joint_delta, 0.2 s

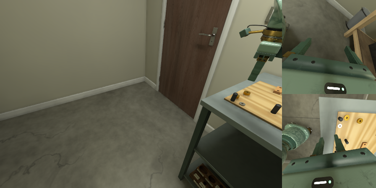R joints 144 63 -116 67 -127 133 -78, 535 -527 1025, 0 0 -100, 52 -86 0, 34. L joints -1 26 -47 36 78 -77 45, -113 357 383, -86 -8 -51, -27 91 31, 110. Torso joints 184. Base. Head -14 34. Camera 224 -22 1234, 80 -20 -56, -25 -97 0

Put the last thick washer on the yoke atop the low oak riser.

R493491498471503495483500 L500500500501500499501500 B500500500
